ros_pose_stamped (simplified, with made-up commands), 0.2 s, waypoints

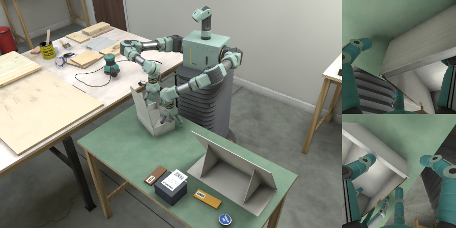R 454 -157 86, 8 -3 -100, -95 29 -8, 85, tips 0 -54 148, 43 25 147, -42 25 146. L 521 29 24, -13 0 -99, 87 -47 -11, 103, tips 0 58 148, 52 -30 147, -52 -30 147. Base. Camera 1721 837 1236, -65 -44 -62, -53 85 -4
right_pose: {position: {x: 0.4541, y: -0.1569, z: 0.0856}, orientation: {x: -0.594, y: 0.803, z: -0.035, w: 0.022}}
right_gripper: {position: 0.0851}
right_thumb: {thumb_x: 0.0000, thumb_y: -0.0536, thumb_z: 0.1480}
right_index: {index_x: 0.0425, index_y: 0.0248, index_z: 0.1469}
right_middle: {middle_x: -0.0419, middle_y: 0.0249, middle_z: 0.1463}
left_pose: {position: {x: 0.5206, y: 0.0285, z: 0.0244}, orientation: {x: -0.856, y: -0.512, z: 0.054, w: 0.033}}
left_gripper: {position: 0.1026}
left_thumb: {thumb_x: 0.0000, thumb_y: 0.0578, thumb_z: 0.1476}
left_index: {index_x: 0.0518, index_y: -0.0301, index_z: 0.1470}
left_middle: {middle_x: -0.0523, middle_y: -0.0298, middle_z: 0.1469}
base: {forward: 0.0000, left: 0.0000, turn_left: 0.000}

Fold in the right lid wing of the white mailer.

right_pose: {position: {x: 0.4561, y: -0.1587, z: 0.1076}, orientation: {x: -0.588, y: 0.808, z: -0.026, w: 0.017}}
right_gripper: {position: 0.0866}
right_thumb: {thumb_x: 0.0000, thumb_y: -0.0558, thumb_z: 0.1472}
right_index: {index_x: 0.0349, index_y: 0.0202, index_z: 0.1454}
right_middle: {middle_x: -0.0344, middle_y: 0.0199, middle_z: 0.1453}
left_pose: {position: {x: 0.5182, y: 0.0298, z: 0.0579}, orientation: {x: -0.855, y: -0.512, z: 0.065, w: 0.047}}
left_gripper: {position: 0.0982}
left_thumb: {thumb_x: 0.0000, thumb_y: 0.0514, thumb_z: 0.1480}
left_index: {index_x: 0.0521, index_y: -0.0303, index_z: 0.1469}
left_middle: {middle_x: -0.0520, middle_y: -0.0296, middle_z: 0.1469}
base: {forward: 0.0000, left: -0.0006, turn_left: 0.000}
